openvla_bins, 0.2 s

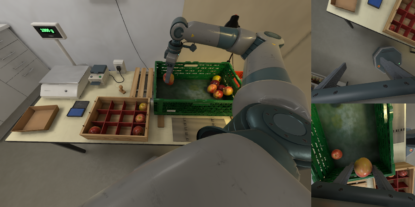R 83 -166 650, -6 58 81, -33 76 -56, 69. L -541 215 256, 0 58 81, 88 -39 28, 128. Base. Head -29 55. Camera 683, 0 -58 -82

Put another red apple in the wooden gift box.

93 136 116 128 132 137 124 128 128 128 128 128 128 255 128 128 128 128 128
